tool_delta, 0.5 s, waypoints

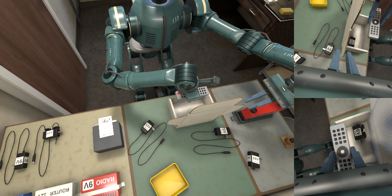R 205 526 286, 40 89 21, 20 14 -97, 41. L 405 475 212, -58 81 -12, -22 -1 98, 17. Base. Camera 679, 1 90 44, 100 -1 0

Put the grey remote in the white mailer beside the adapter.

R482525555505501500490 L500500500
